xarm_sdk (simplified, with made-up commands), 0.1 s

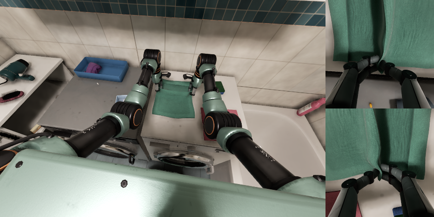R 645 -96 893, 3 10 -99, 100 0 3, 0, tips 0 -9 143, 12 9 145, -12 8 145. L 643 113 894, 3 -11 -99, -100 -1 -3, 0, tips 0 7 142, 12 -9 145, -12 -8 144. Base. Head 9 57. Camera 126 10 1482, 53 8 -84, 15 -99 0
right.set_servo_cartesian([645.0, -95.8, 892.9, 178.5, -5.8, 90.2])
right.set_gripper_position(1)
right.move_thumb(0.0, -8.9, 142.5)
right.move_index(11.5, 8.7, 144.7)
right.move_middle(-11.5, 8.2, 144.7)
left.set_servo_cartesian([643.0, 112.5, 894.0, -178.3, -6.2, -89.5])
left.set_gripper_position(0)
left.move_thumb(0.0, 6.6, 142.2)
left.move_index(11.5, -8.9, 144.9)
left.move_middle(-11.5, -8.4, 144.4)
base.move(0.0, 0.0, 0.0)
head.move(8.6, 57.3)

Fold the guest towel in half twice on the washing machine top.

right.set_servo_cartesian([640.6, -97.1, 936.2, 177.2, -14.1, 90.4])
right.set_gripper_position(0)
right.move_thumb(0.0, 12.1, 130.5)
right.move_index(11.5, -9.3, 136.7)
right.move_middle(-11.5, -7.8, 137.3)
left.set_servo_cartesian([638.8, 114.3, 937.3, -176.6, -14.6, -89.8])
left.move_thumb(0.0, -12.2, 131.2)
left.move_index(11.5, 8.5, 136.6)
left.move_middle(-11.5, 7.7, 136.6)
head.move(8.4, 57.3)
